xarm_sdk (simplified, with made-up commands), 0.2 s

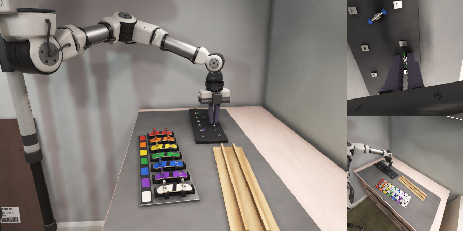R 789 173 38, 1 0 -100, 100 -2 1, 8. Base. Camera 500 -749 375, 13 94 -31, 99 -15 -2
arm.set_servo_cartesian([789.4, 173.0, 37.6, 179.6, 0.0, 88.8])
arm.set_gripper_position(64)
base.move(0.0, 0.0, 0.0)

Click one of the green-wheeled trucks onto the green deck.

arm.set_servo_cartesian([789.3, 172.7, 35.2, 179.6, 0.0, 88.8])
arm.set_gripper_position(4)
base.move(-0.1, -0.2, 0.0)
